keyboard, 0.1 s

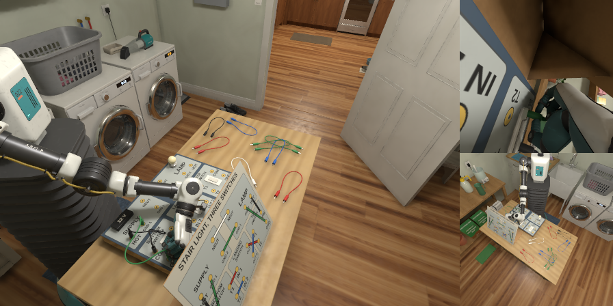R -178 774 361, -69 54 -48, 58 0 -82, 4, tips 17 34 106, 18 61 109, 7 45 62, -10 44 56, -22 42 51. Base. Camera 830, 2 67 74, 100 -3 0

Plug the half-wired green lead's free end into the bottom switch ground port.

> z9 middle 0 -1 3 ring 0 -1 3 little 0 -1 1
